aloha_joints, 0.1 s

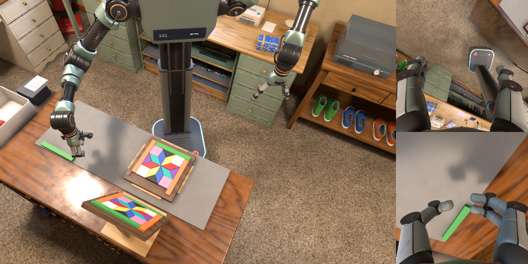R joints 4 45 86 45 -91 -1, 429 -501 986, -1 0 -100, 100 -4 -1, 27, tips 0 -23 129, 12 21 130, -12 21 131. L joints -23 136 122 -61 47 -60, 411 361 1227, 0 0 -100, 0 -100 0, 126, tips 0 75 145, 12 -74 147, -12 -74 147. Torso joints 916. Base. Camera 1086 -118 2084, -52 13 -84, 16 99 6
[-0.402, 2.375, 2.129, -1.062, 0.819, -1.045, 1.00, 0.000, 0.075, 0.145, 0.012, -0.074, 0.147, -0.012, -0.074, 0.147, 0.066, 0.777, 1.494, 0.778, -1.588, -0.010, 0.22, 0.000, -0.023, 0.129, 0.012, 0.021, 0.130, -0.012, 0.021, 0.131, 0.916, 0.000, 0.000, 0.000]

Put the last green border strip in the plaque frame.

[-0.403, 2.379, 2.129, -1.060, 0.817, -1.044, 1.00, 0.000, 0.075, 0.145, 0.012, -0.074, 0.147, -0.012, -0.074, 0.147, 0.034, 0.904, 1.351, 0.907, -1.471, 0.163, 0.21, 0.000, -0.022, 0.129, 0.012, 0.020, 0.130, -0.012, 0.020, 0.130, 0.916, 0.000, 0.000, 0.000]
